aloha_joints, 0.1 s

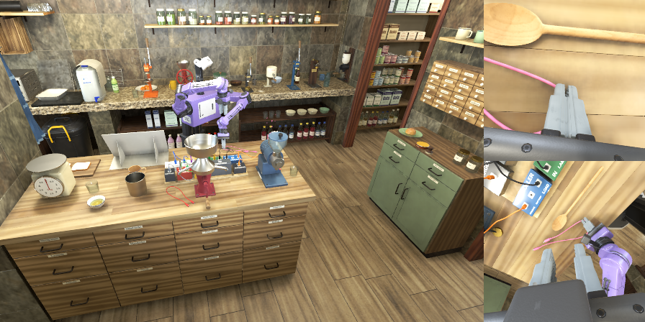R joints 145 22 46 59 97 129 -124, 546 -215 384, -1 6 -100, -98 -20 0, 27. L joints 102 6 68 100 59 62 42, 447 -123 19, 31 -28 -91, -68 -74 0, 3. Torso joints 762. Base. Camera 1861 -1516 1128, -56 64 -53, 75 66 1
[1.783, 0.103, 1.195, 1.752, 1.036, 1.089, 0.741, 0.03, 2.527, 0.382, 0.800, 1.028, 1.698, 2.252, -2.165, 0.29, 0.762, 0.000, 0.000, 0.000]

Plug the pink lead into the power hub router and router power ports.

[1.783, 0.103, 1.195, 1.752, 1.037, 1.089, 0.740, 0.28, 2.527, 0.382, 0.800, 1.028, 1.698, 2.252, -2.166, 0.29, 0.762, 0.000, 0.000, 0.000]
